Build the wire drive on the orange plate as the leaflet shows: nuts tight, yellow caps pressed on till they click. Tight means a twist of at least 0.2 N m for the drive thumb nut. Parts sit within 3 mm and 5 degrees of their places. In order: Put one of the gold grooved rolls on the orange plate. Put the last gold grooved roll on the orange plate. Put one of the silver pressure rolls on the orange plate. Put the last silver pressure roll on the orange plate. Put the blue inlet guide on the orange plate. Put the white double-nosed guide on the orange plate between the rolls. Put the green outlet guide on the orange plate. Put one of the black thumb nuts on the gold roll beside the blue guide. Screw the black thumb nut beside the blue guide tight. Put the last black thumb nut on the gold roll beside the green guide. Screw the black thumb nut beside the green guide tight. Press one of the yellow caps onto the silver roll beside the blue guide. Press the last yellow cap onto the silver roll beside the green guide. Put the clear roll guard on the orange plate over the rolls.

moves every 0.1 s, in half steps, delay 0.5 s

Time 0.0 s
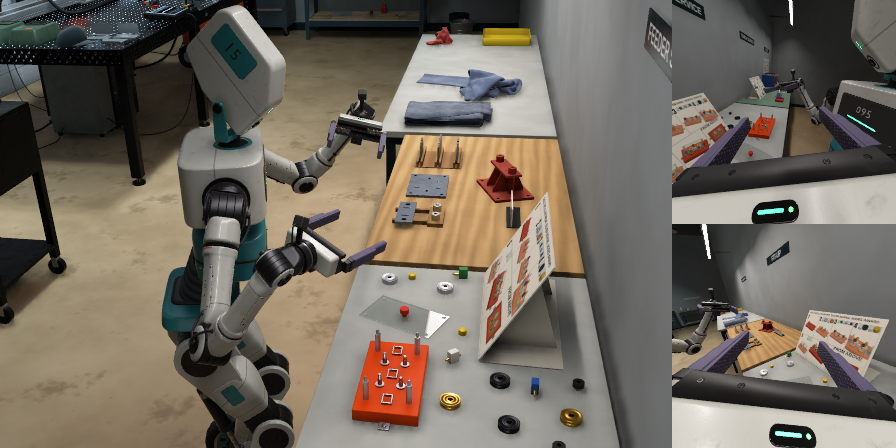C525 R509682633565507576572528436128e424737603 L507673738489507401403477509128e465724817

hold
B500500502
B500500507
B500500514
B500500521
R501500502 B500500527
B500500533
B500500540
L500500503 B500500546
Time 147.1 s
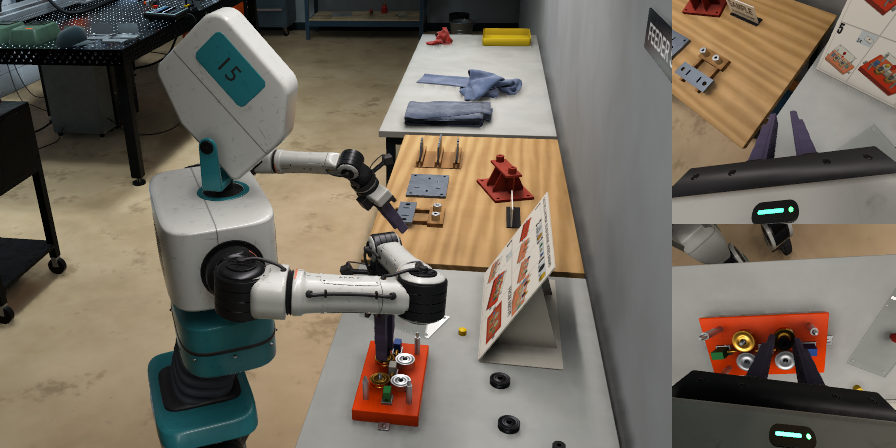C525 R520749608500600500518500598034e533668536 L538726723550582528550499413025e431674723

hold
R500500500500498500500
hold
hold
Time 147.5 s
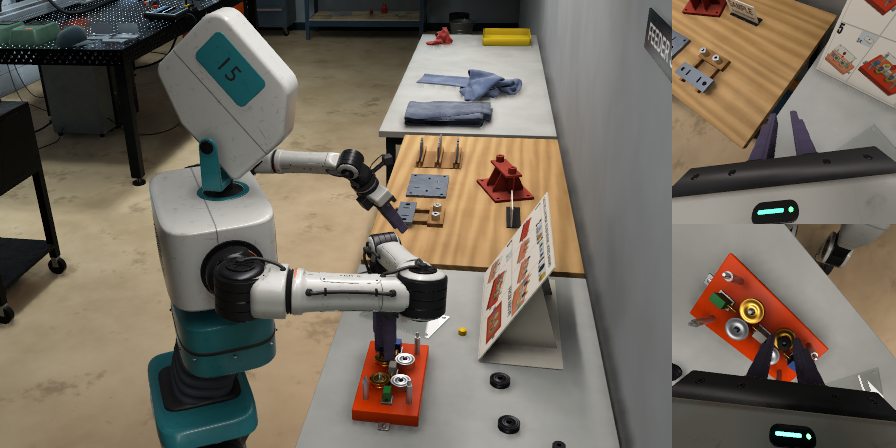C525 R520749608500600500441500581034e533667536 L538726723550582528550499413025e431674723

hold
hold
R500502500
R500504500
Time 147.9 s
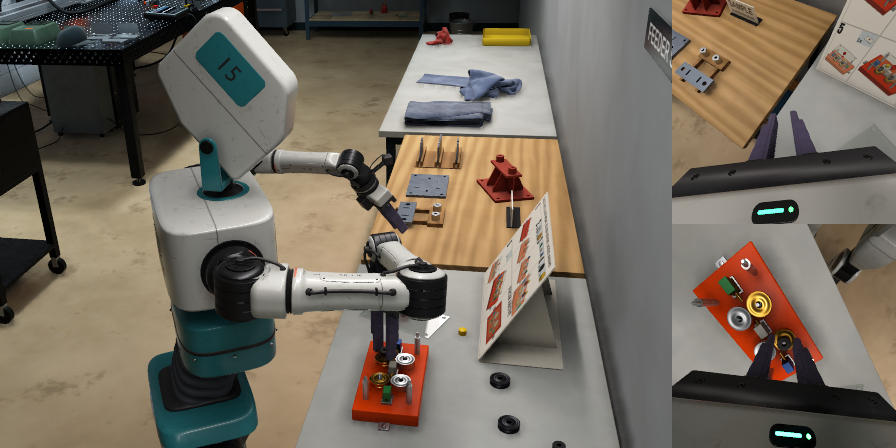C525 R520749608500600500439500579034e533666536 L538726723550582528550499413025e431674723

hold
hold
R500500500500500500466
hold
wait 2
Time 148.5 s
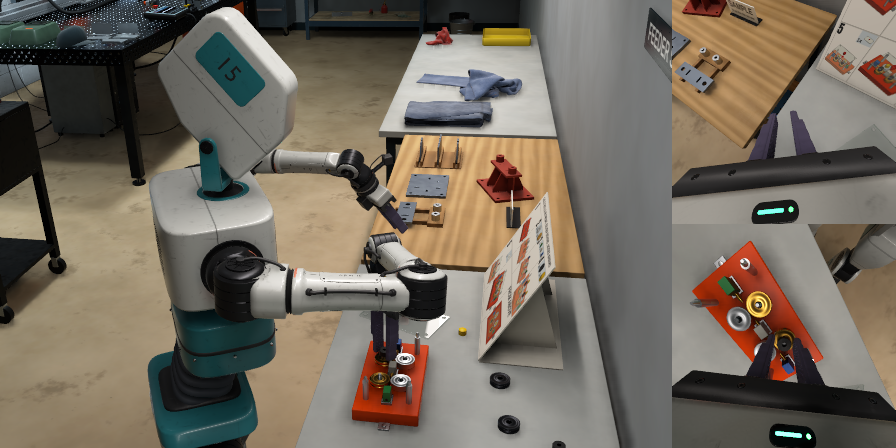C525 R520749608500600499439500580034e533667536 L538726723550582528550499413025e431674723

hold
R502500499500526500500
R502500499500566500500
R502500499500590500500
R502500499500598500500
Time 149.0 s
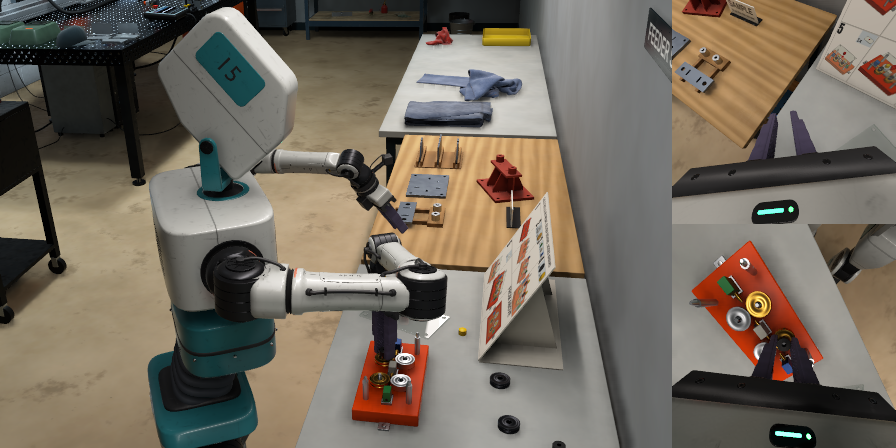C525 R520749608500600500439500580025e533667536 L538726723550582528550499413025e431674723

R502500499500598500500e500500500
R502500499499596498500
R502500499499598498500
R502500499500598500500
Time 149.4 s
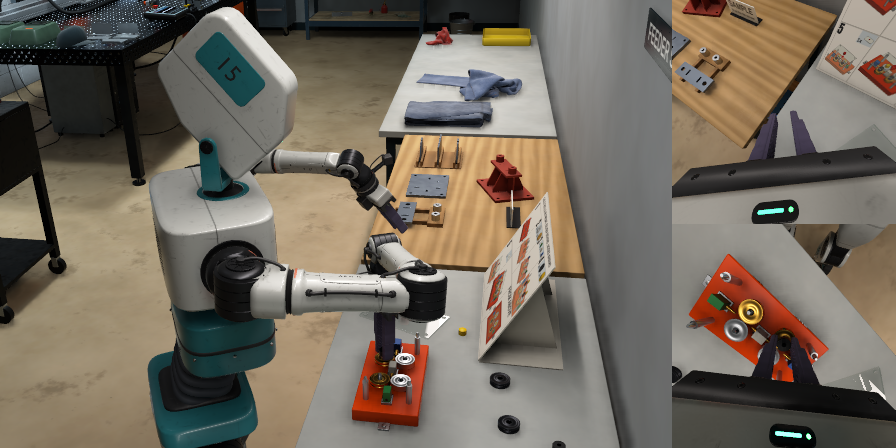C525 R520749608500600500487500599025e533668536 L538726723550582528550499413025e431674723

R502500499500596500500
R502500499500596500500
R502500499499598498500
R500500497499598498500
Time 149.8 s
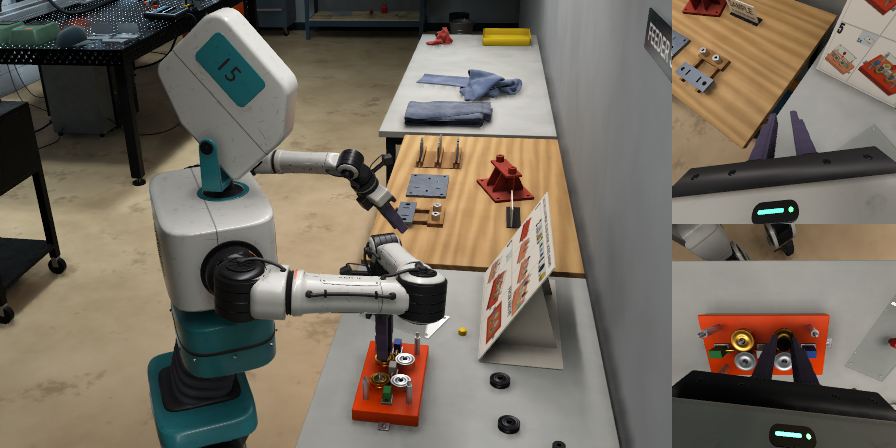C525 R520749608500600500551500586025e533669535 L538726723550582528550499413025e431674723

R500500497500598500500
R500500497500596500500
R500500497499586498500
R500498497499574498500
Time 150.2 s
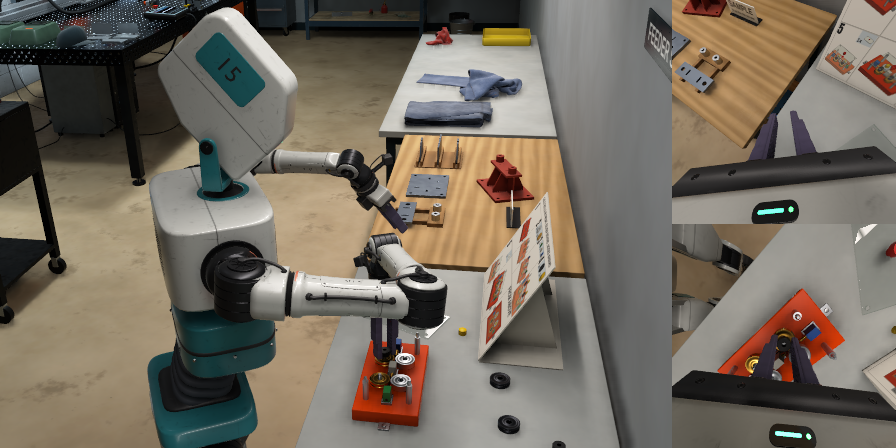C525 R520750608500600500596500529025e533671535 L538726723550582528550499413025e431674723

R500498497499566498500
R500498497499564498500e500498500
R500498497499564498500
R502500499500564500500
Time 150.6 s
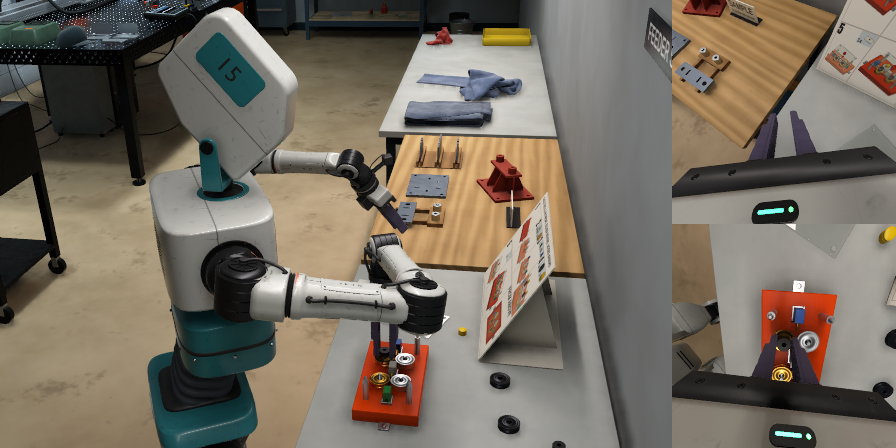C525 R520750608500600500591500459025e532673534 L538726723550582528550499413025e431674723

R503500500500554500500
R503500500500536500500
R502500499500524500500
R502500499500524500500
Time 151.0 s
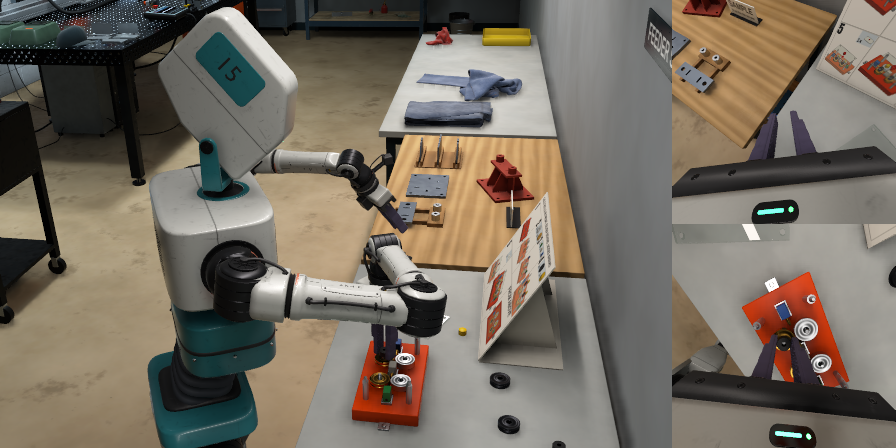C525 R520750608500600500562500421025e532674534 L538726723550582528550499413025e431673723

R502500499499524498500
R502500499499524498500
R502500499500536500500
R502500499500552500500
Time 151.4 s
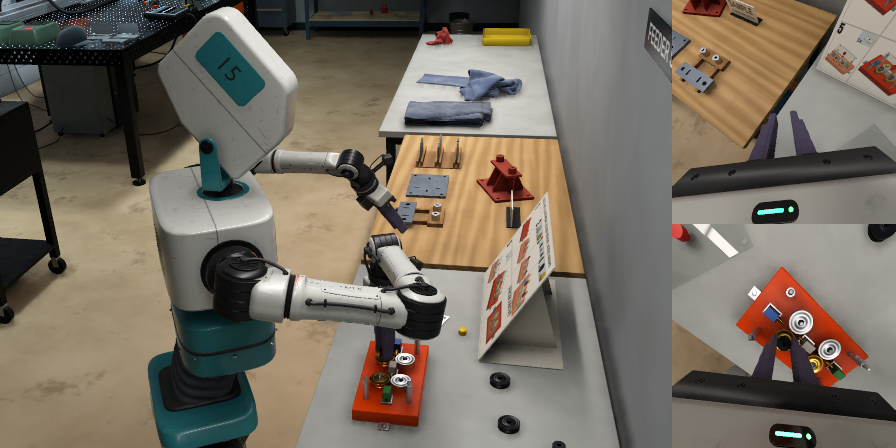C525 R520750608500600500534500406024e532675534 L538726723550582528550499413025e431673723

R502500499500546500500
R500500497500524500500
R499500498
hold
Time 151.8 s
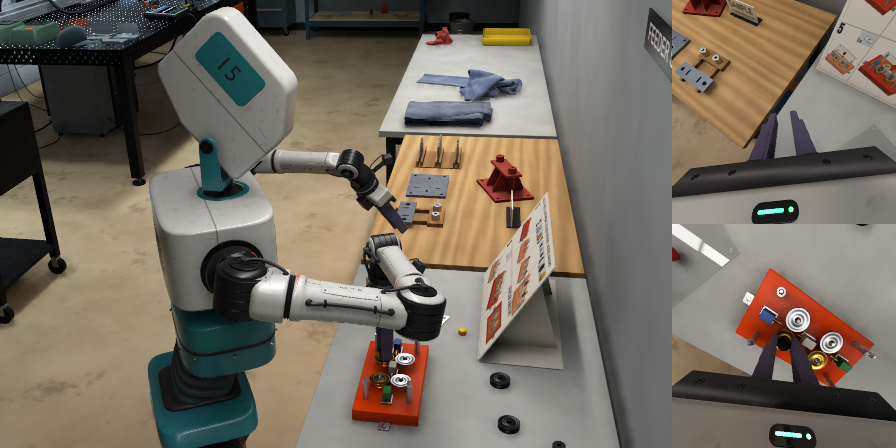C525 R520750608500600500517500401024e532676534 L538726723550582528550499413025e431673723

hold
hold
hold
hold
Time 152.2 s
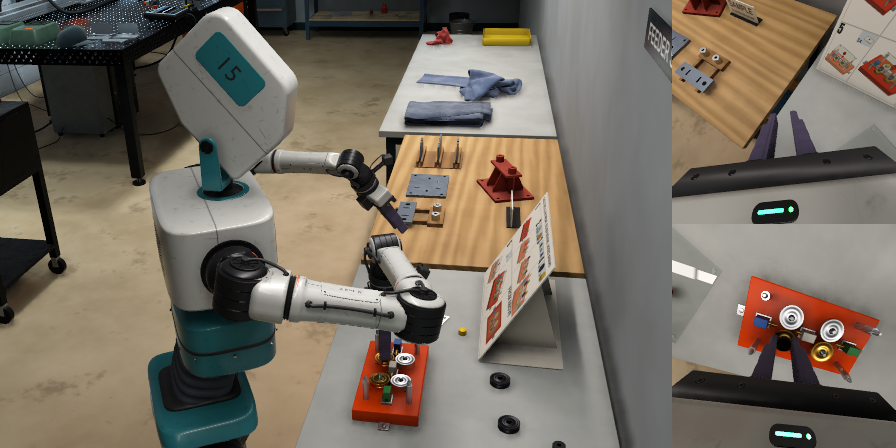C525 R521749608500600500497500400025e531677534 L538726723550582528550499413025e431673723

hold
R499500498498522501500
R499500498498544501500
R500500500500552500500
R502500499499552498500
R499500498499552498500
R499500498500552500500
R500500500500554500500e500500500
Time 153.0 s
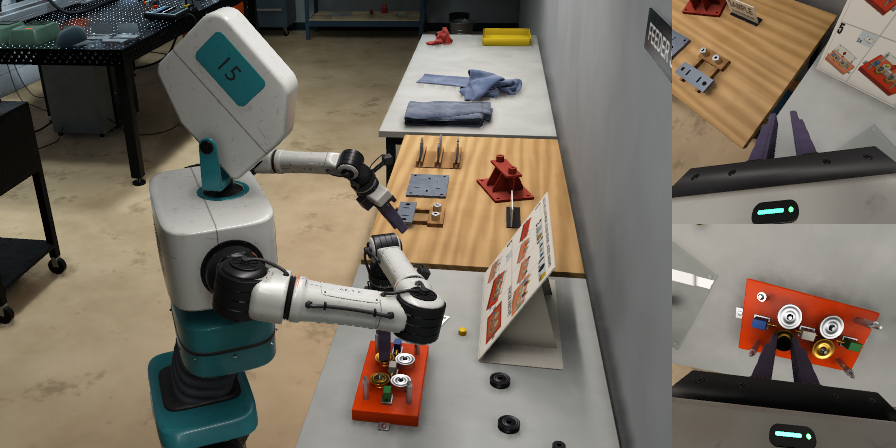C525 R520749608500600500476500403025e531678534 L538726723550582528550499413025e431673723

R500500500498552501500
R500500500500532500500
R500500500500512500500
hold
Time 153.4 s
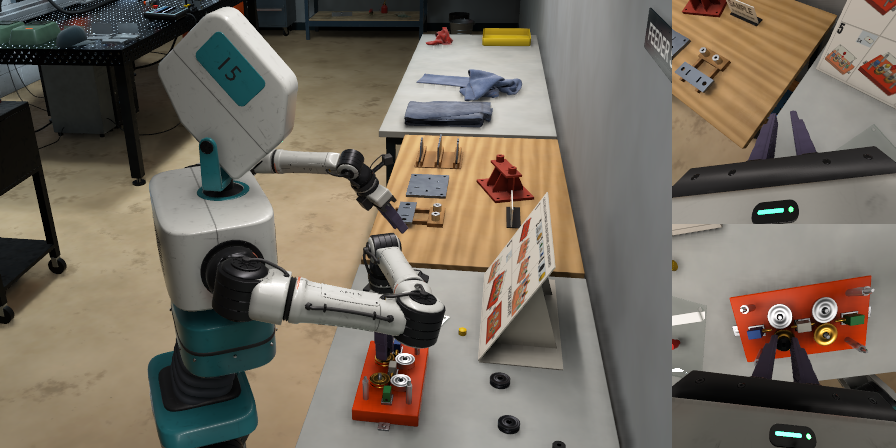C525 R520749608500600500446500416025e531679534 L538726723550582528550499413025e431673723

hold
hold
R500500500500500500519
hold
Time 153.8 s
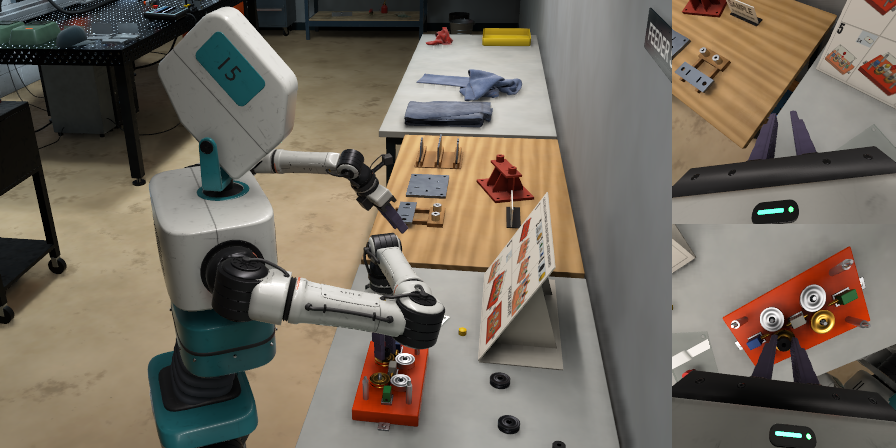C525 R521749608500600500427500432025e531679534 L538726723550582528550499413025e431673723

hold
hold
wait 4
R502478499
R505458493
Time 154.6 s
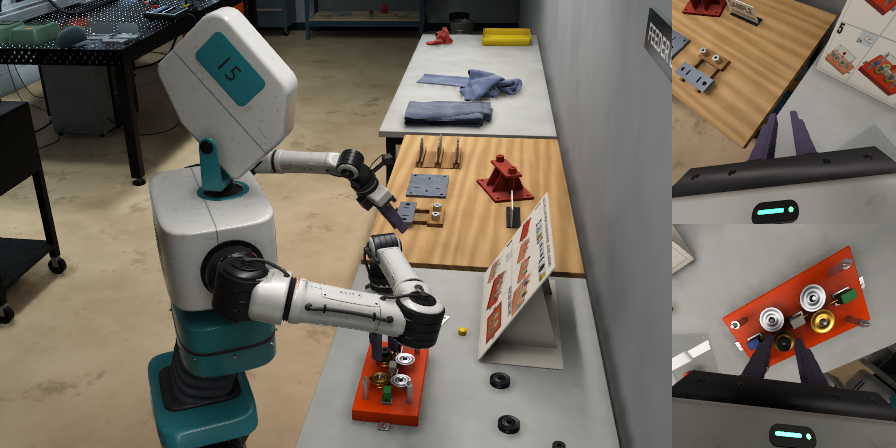C525 R521749608500600500427500432044e531679534 L538726723550582528550499413025e431673723

R527456476498494494500
R549468459495486491500
R564486445493482488500
R573502438493480485500
R576508435493478485500
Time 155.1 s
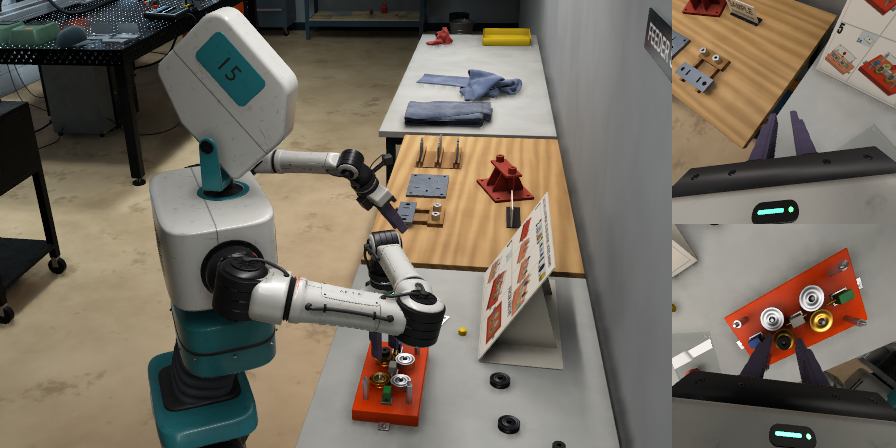C525 R522744607501600500427500431044e531677533 L538726723550582528550499413025e431673723

R578508434493478485500
R578508434493478485500
R576508435492478483500
R576508435492480483500
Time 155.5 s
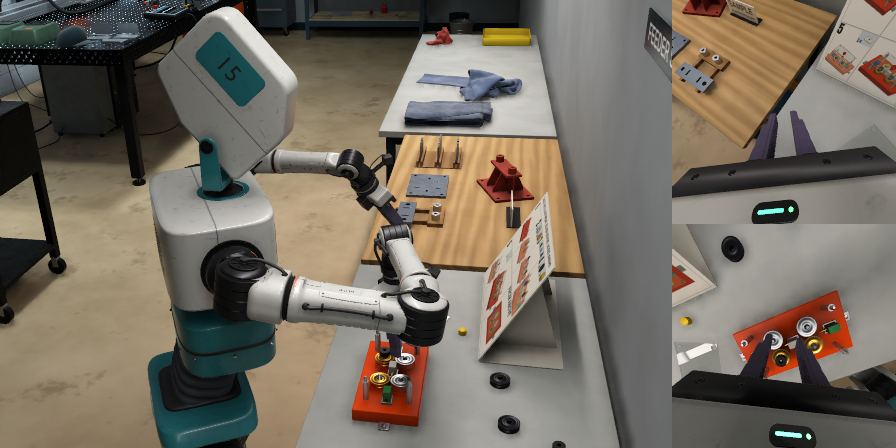C525 R537741594512599496438504421044e532673524 L538726723550582528550499413025e431673723

R577508437493480485500
R577508437493478485500e483488452
R576506435492478483500
R576506435494480482500
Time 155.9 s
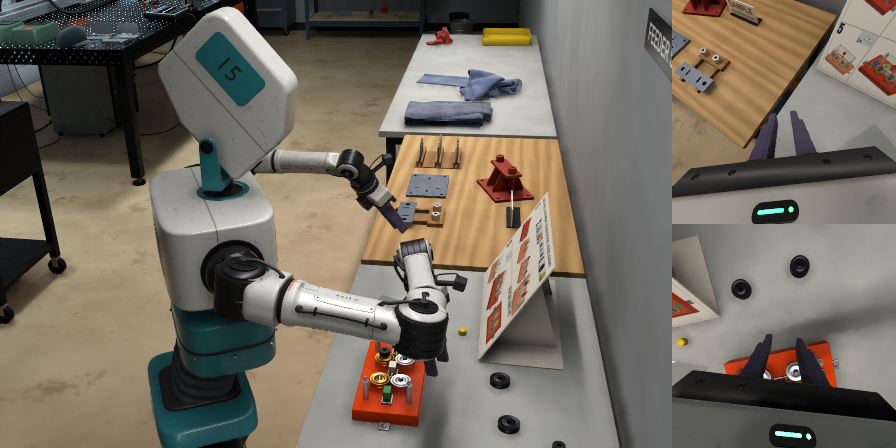C525 R552743581522597494452506413044e529671511 L538726723550582528550499413025e431673723

R577508437495480484500
R577508437493478485500
R576506438493478485500
R571506442493480485500
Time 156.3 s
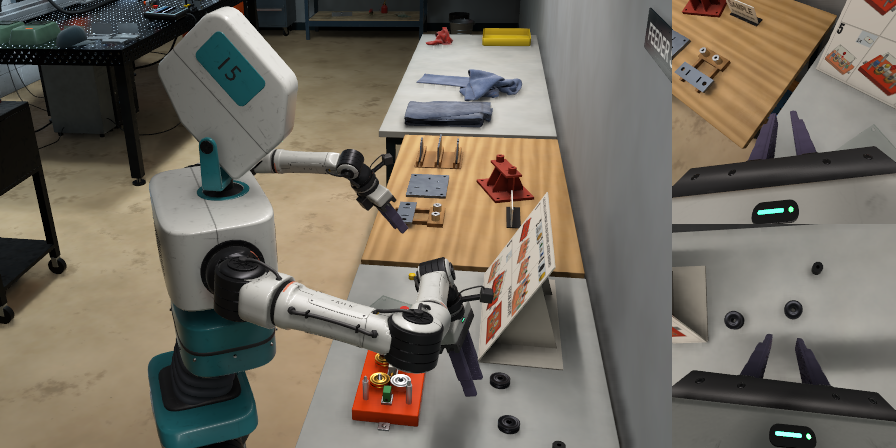C525 R571745565536593493469505405044e526669500 L538726723550582528550499413025e431673723

R565506444493482485500
R553504454496484488500e487496480
R541502465498488491500e493492488
R528500478499494493500e493500491
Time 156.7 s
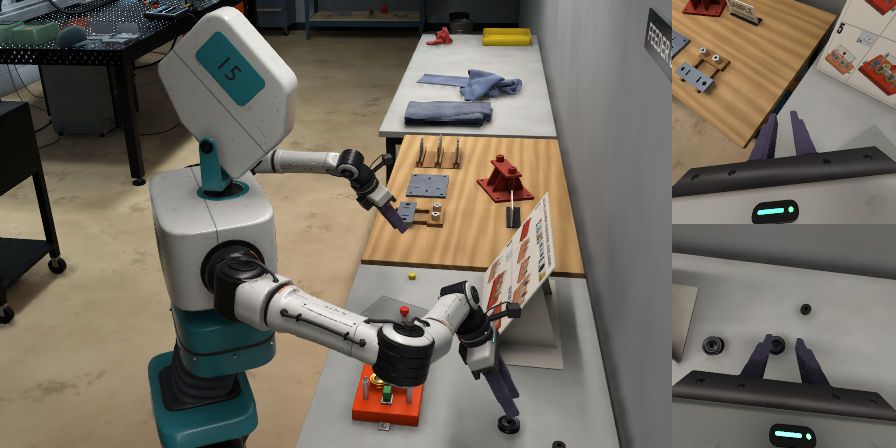C525 R587746553546589496484503401044e521669492 L538726723550582528550499413025e431673723

R516500488499496496500e496502495
hold
R502500499
hold
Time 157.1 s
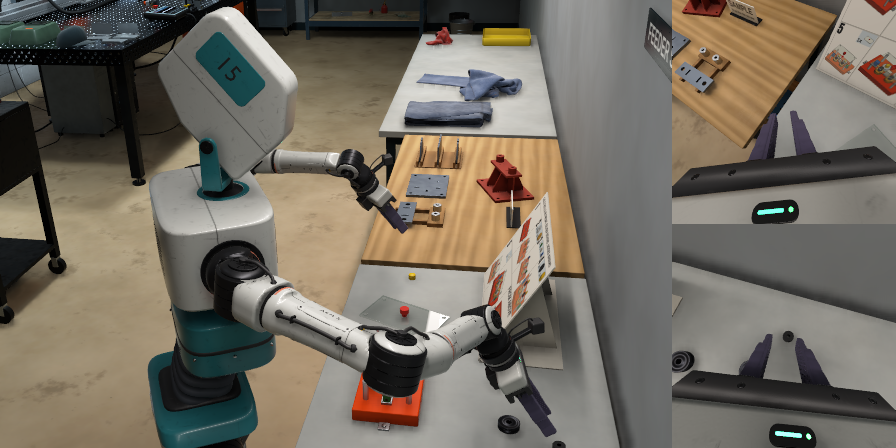C525 R599747543554584499496501400044e518668487 L538726723550582528550499413025e431674723

hold
hold
R504512502
R507526502499500498500
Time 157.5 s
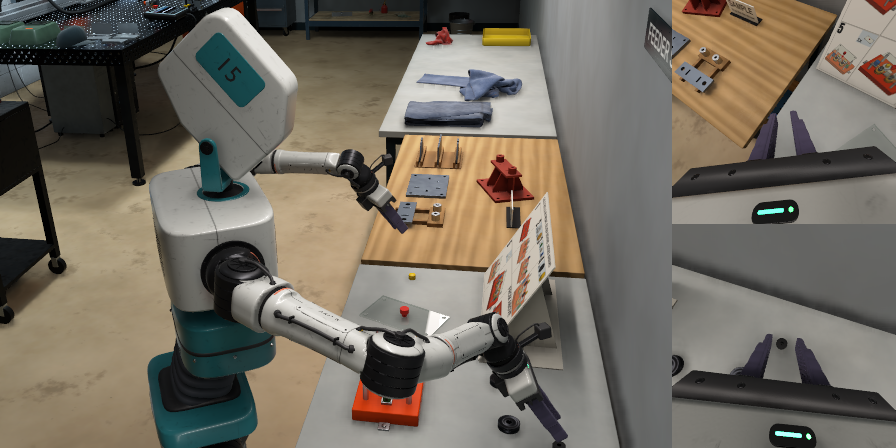C525 R601747541555583499498500400044e517669487 L538726723550582528550499413025e431674723

R510538503
R512544503
R511538501
R508528501
R504518499
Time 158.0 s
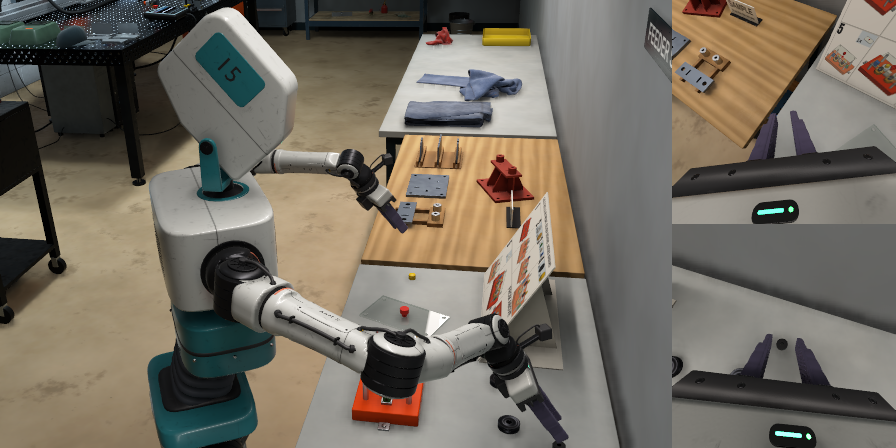C525 R602750541556583499498500400044e518670488 L538726723550582528550499413025e431674723

R502508499
R500502500
hold
hold
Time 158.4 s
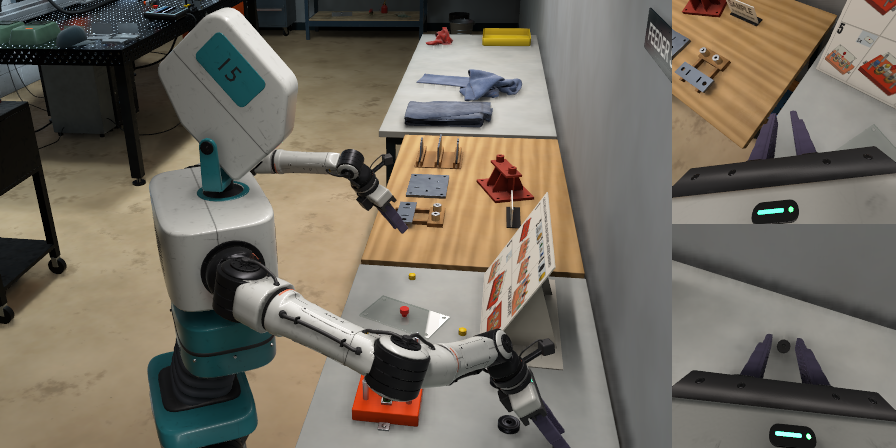C525 R604758542556583499498500400044e520674491 L538726723550582528550499413025e431674723

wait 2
R500500500500498500460
R500500500500498500460
R500500500500500500460
R500500500500500500467
hold
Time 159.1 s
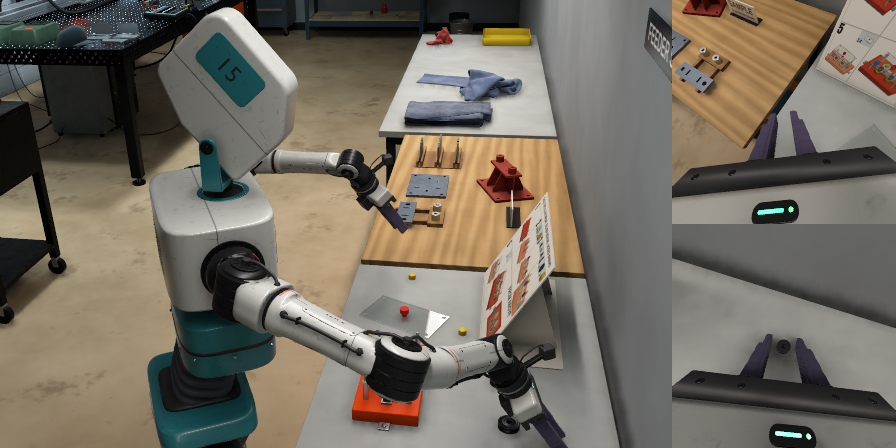C525 R605759541556583499498500400044e520674491 L538726723550582528550499413025e431674723

hold
hold
hold
hold
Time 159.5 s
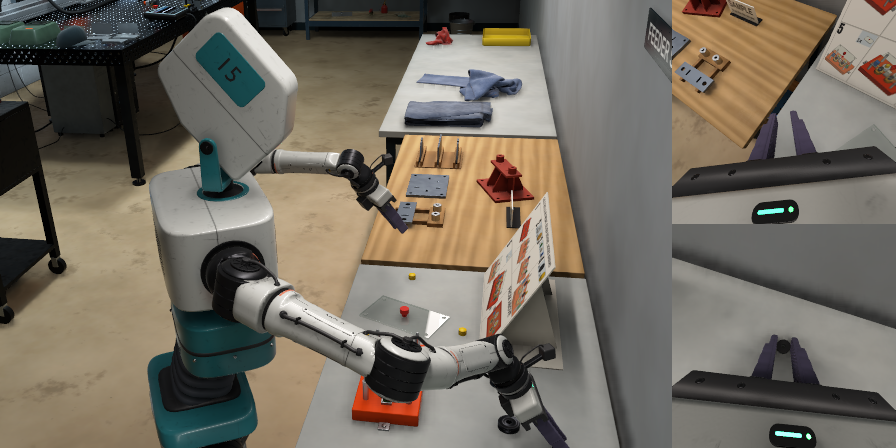C525 R605759541556583499499500400024e520674491 L538726723550582528550499413025e431674723

hold
R495480504500498500500
R486460508500494500500
R464456523500484500500
R440466537500472500500
R425472546500464500500e476478466
R417474553501460502500
R412476553501458502500
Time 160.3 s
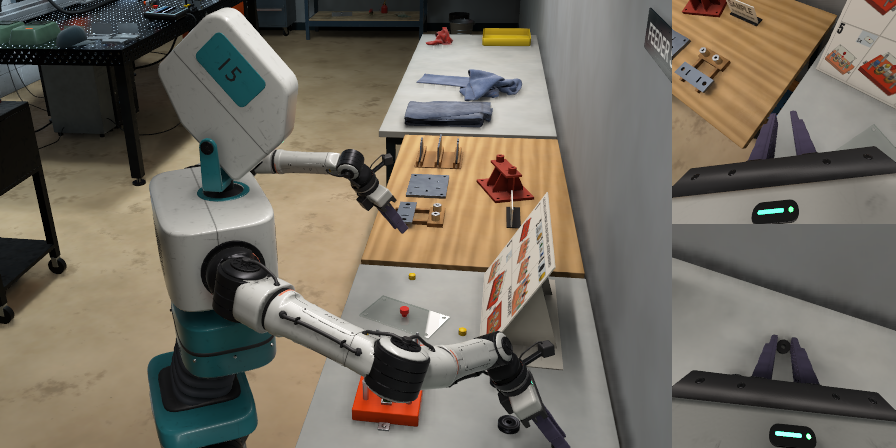C525 R602754543556583501503500400024e519672489 L538726723550582528550499413025e431674723

R412476553501458502500
R412476553500458500500
R412476553500458500500
R411476552500458503500
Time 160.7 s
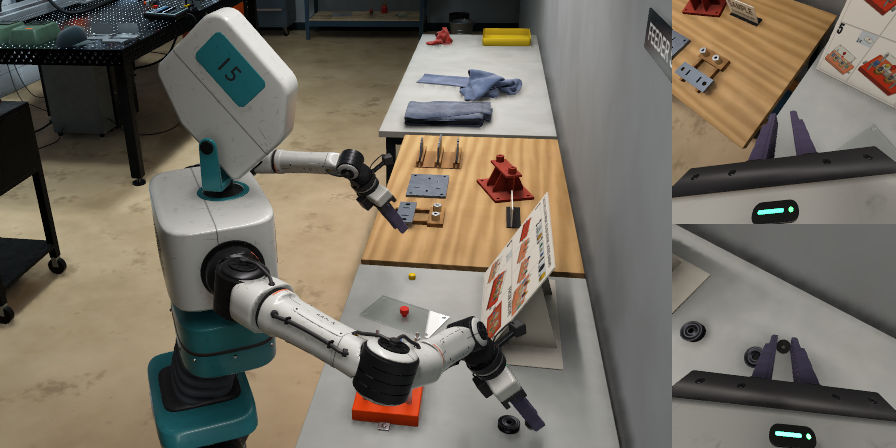C525 R587748552555582515527500404024e513668481 L538726723550582528550499413025e431673723

R411476552500458503500
R411476552500458500500e495490497
R410476553501460502500e499490498
R408476552501460502500e502492503
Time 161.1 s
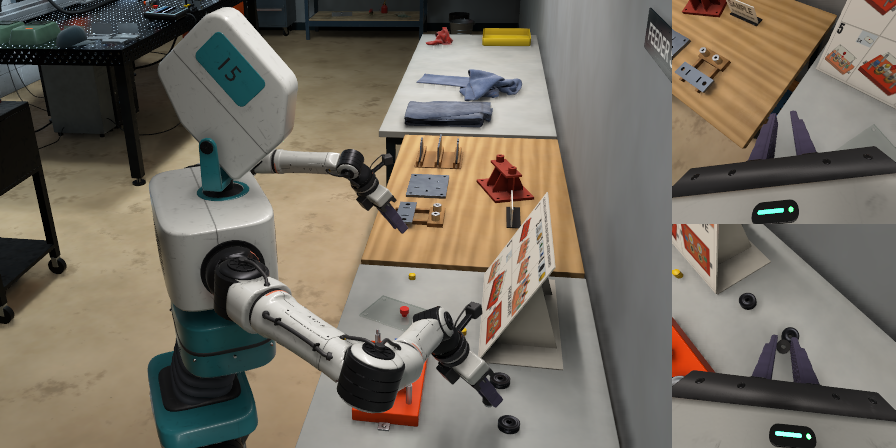C525 R567743564547582531556499417024e508667476 L538726723550582528550499413025e431674723

R410476550500458500500e509490508
R412476553501456502500
R418480557501456502500
R430506547500462500500
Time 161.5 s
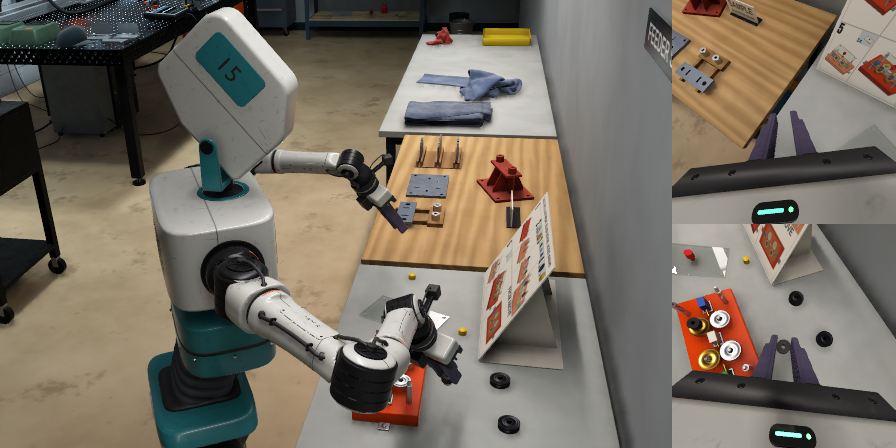C525 R545736577533583545581500442024e506665474 L538726723550582528550499413025e431673723

R444532536500472500500
R461544518501484502500
R477542503
R488528497
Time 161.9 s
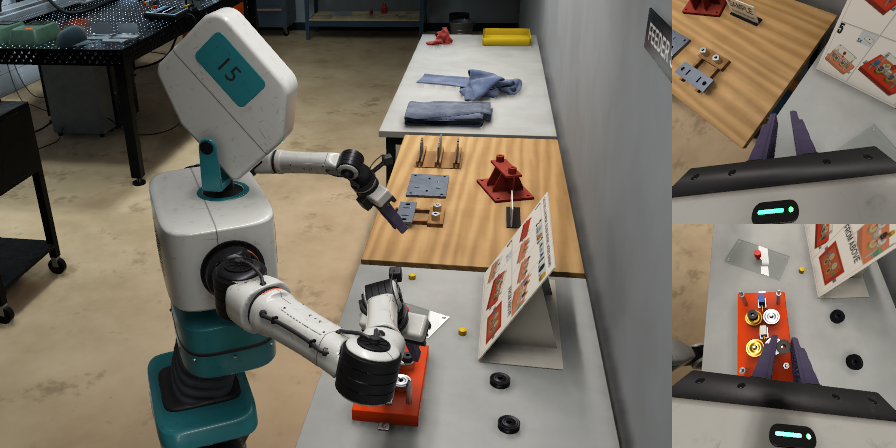C525 R526732588517583554596499471024e510663477 L538726723550582528550499413025e431674723

R492514496
hold
hold
hold
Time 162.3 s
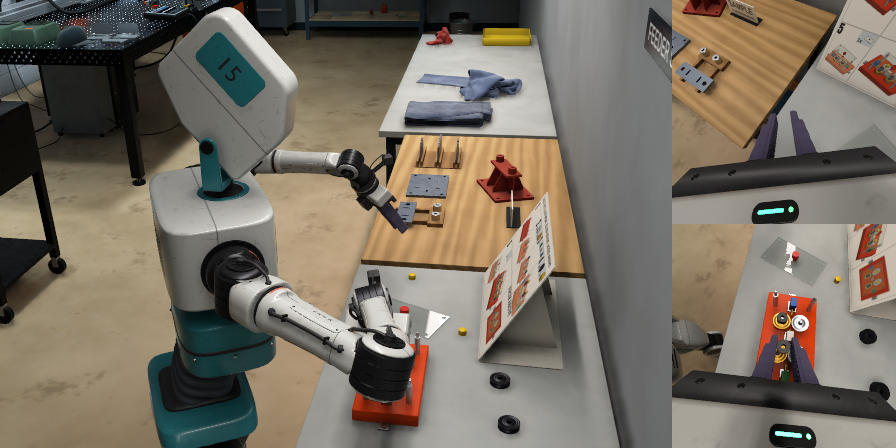C525 R518740592511583555598500481024e513667481 L538726723550582528550499413025e431674723

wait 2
R500502500
R499506498
R499508498
R499508498
R499508498
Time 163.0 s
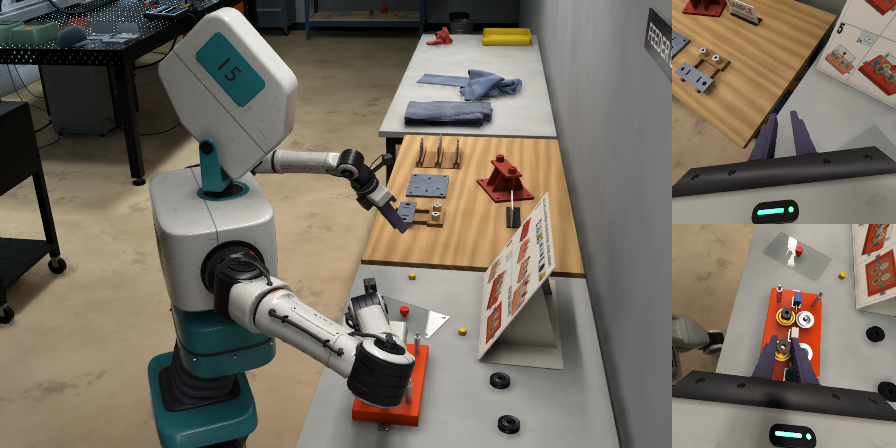C525 R517742591511583555598500481024e513668481 L538726723550582528550499413025e431674723

R500508500
R500508500
R500510500
R500510500
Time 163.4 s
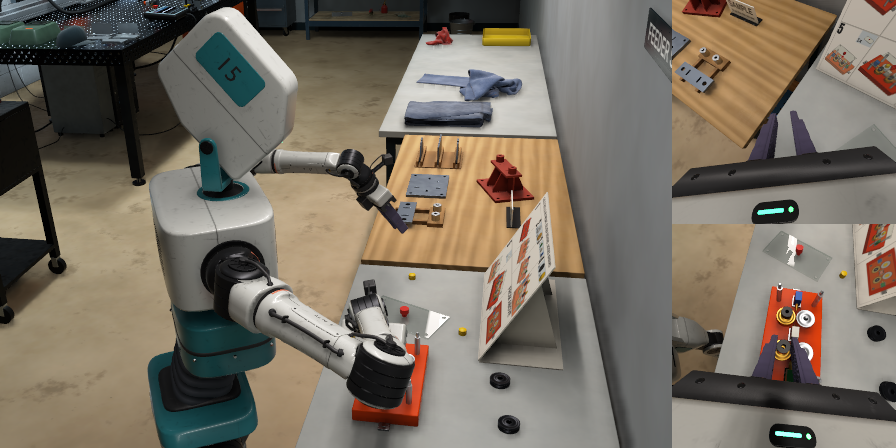C525 R517744591511583555598500481024e513669481 L538726723550582528550499413025e431674723

R500508500
R500506500
hold
hold
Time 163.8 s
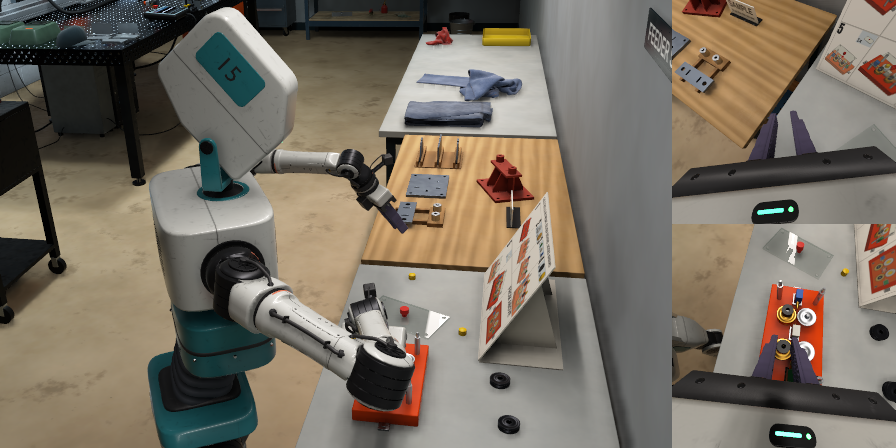C525 R517745591511583555598500481024e513670481 L538726723550582528550499413025e431674723

R500500500
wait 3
R500500500500500500515
R500500500500500500510
hold
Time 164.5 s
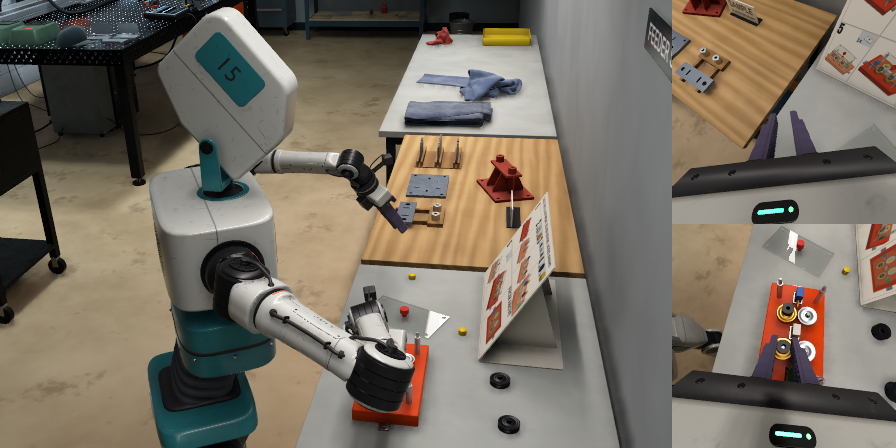C525 R517746591511583555598500481024e513670481 L538726723550582528550499413025e431674723

hold
hold
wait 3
R500502500485500504500
R500504497472498507500
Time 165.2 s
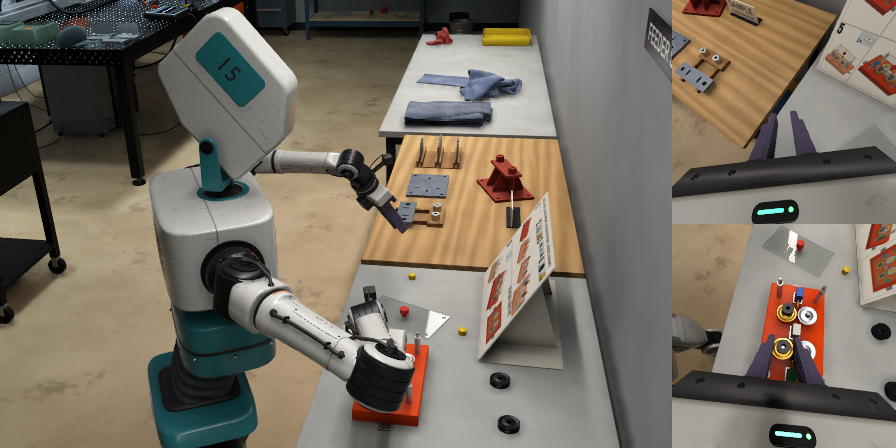C525 R517746591511583555598500481034e513670481 L538726723550582528550499413025e431674723

R500504497469498506500
R500504497468500505500
R499502496468500505500
R499502496469500506500
R499504496469500506500
R499504496469500506500
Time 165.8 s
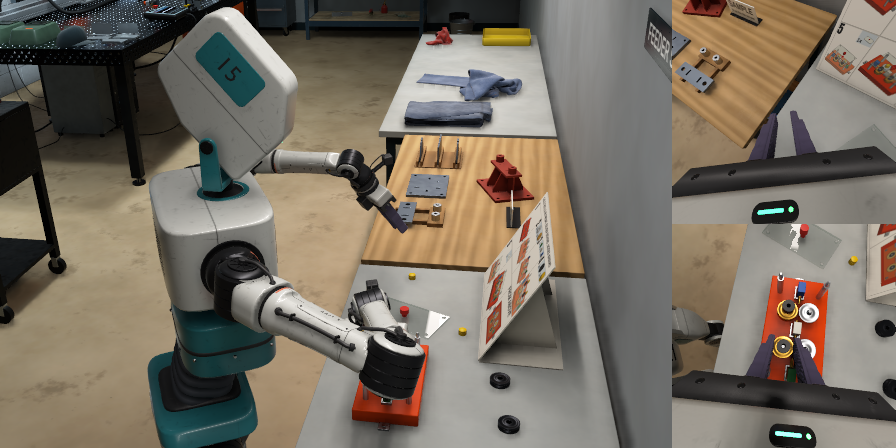C525 R517747590507591542598500482034e520668490 L538726724550582528550499413025e431674723

R499504496471500505500e524480573
R498504497472500504500
R499502498482500504500
hold
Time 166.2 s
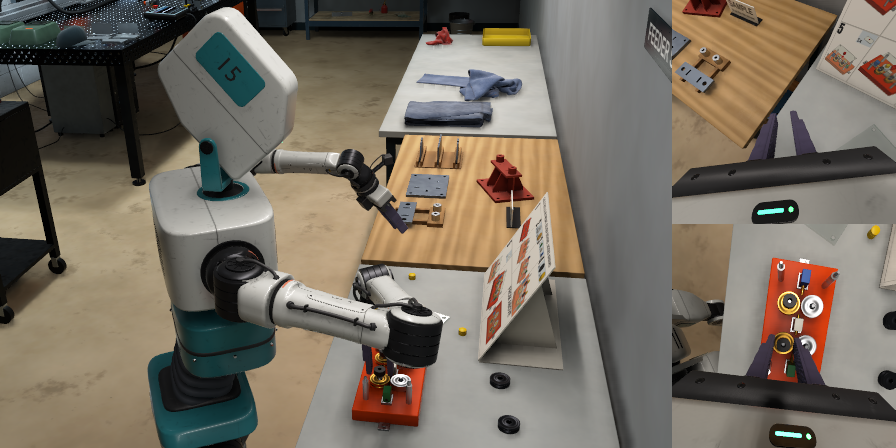C525 R517748589502599516598500482034e528665505 L538726723550582528550500413025e431674723

hold
hold
R501500502500454500500
R501500502500408500500
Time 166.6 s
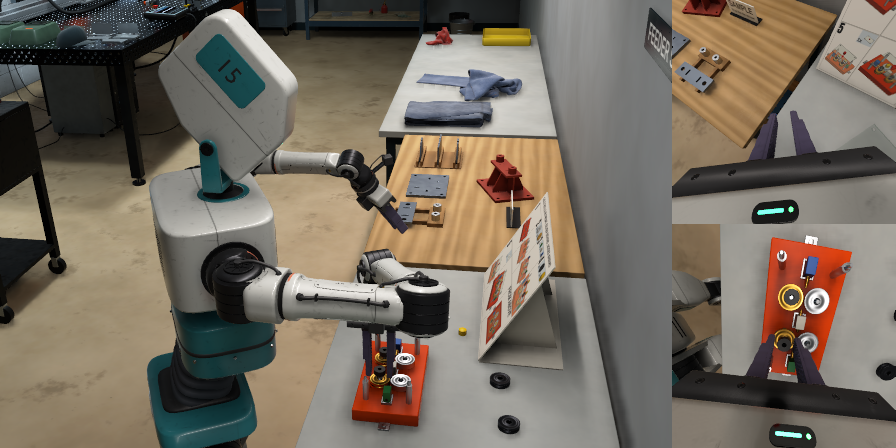C525 R517748589500600499598500482034e532662518 L538726724550582528550499413025e431674723

R500500500500394500500
R500500500501394502500
R500500500501394502500e500488497
R502500499500394500500
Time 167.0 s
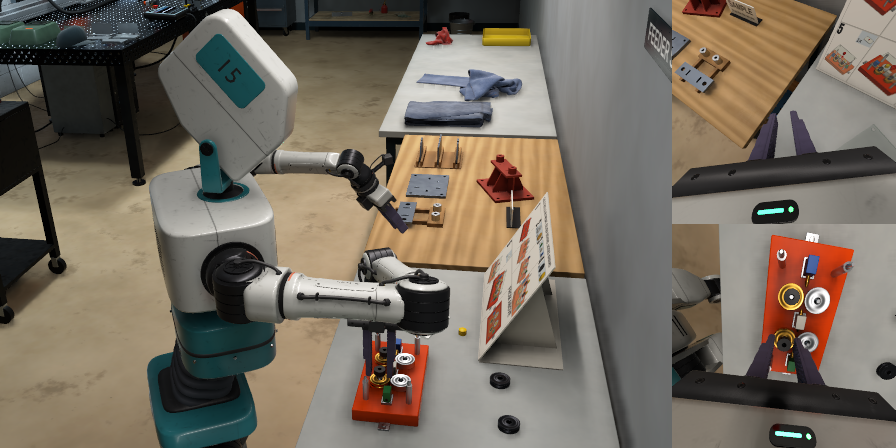C525 R517748589499600499600501496034e532662518 L538726723550582528550499413025e431674723

R500500500500392500500
R500502500500392500500
R500500500501394502500e500490503
R500500500501394502500
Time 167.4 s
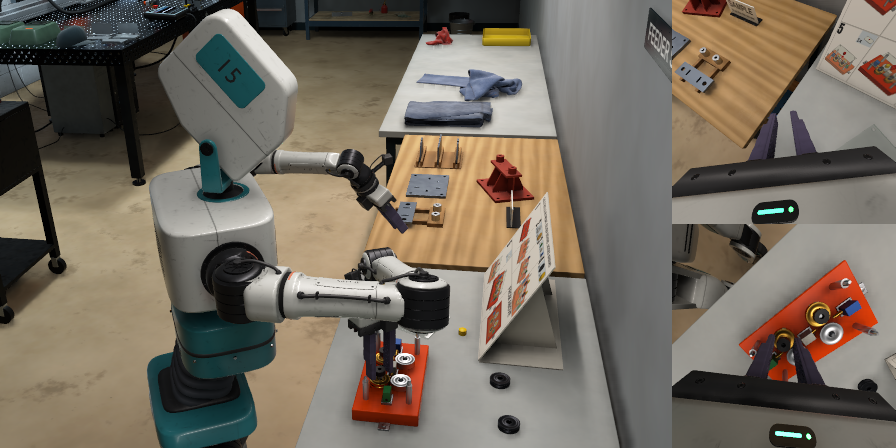C525 R517748589499600499571501570034e532661518 L538726723550582528550499413025e431674723

R500500500500394500500
R500500500500394500500
R500500500500392500500
R500500500500394500500e501488504
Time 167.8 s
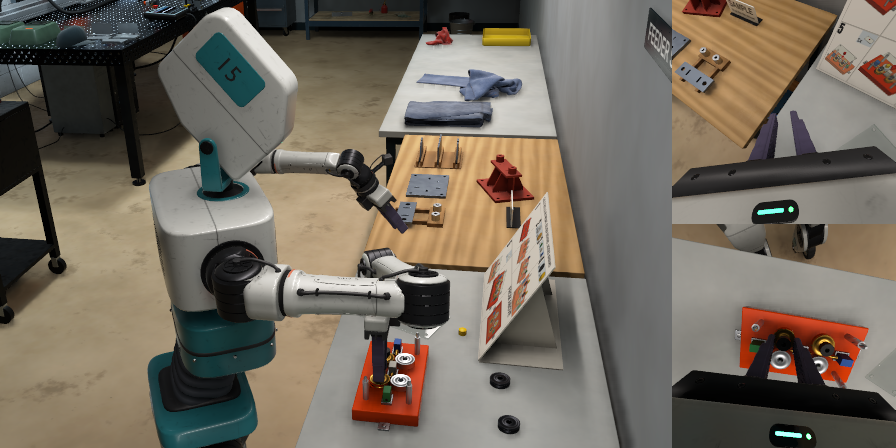C525 R517749589500600500496500600034e532659519 L538726723550582528550499413025e431674723

R500500500500394500500
R500500500500400500500
R500500500500438500500
R500498500500480500500
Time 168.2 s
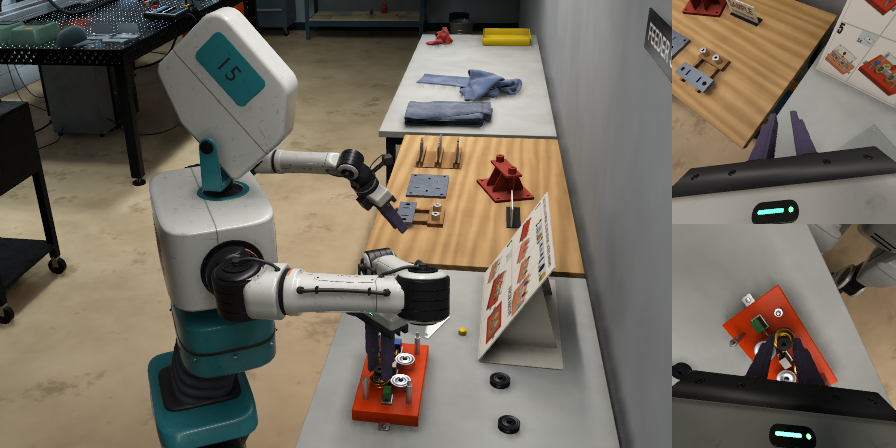C525 R517749589500600500418500557034e532658519 L538726723550582528550499413025e431674723

hold
hold
R502496499500500500466 L500494500
hold
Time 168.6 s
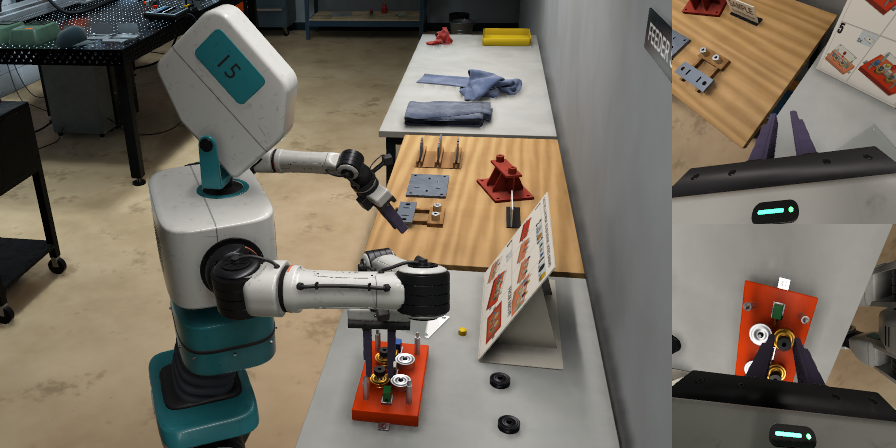C525 R517749589500600500400500503034e532656520 L538726723550582528550499413025e431673723

R500498500
hold
R501500502500508500500
R501500502500546500500
R500500500499586498500
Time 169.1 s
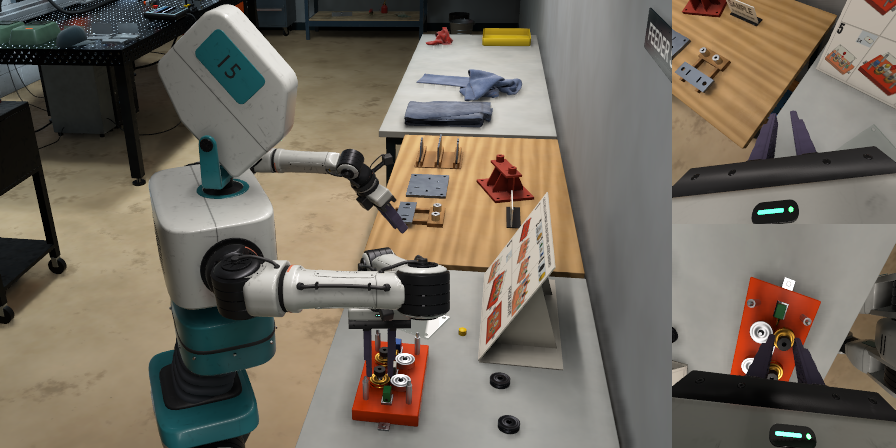C525 R517748589500600500400500502033e532656519 L538725723550582528550499413025e431673723

R500500500499602498500
R500500500500604500500
R500500500499604498500e500502497
R500500500499606498500 Le502500499
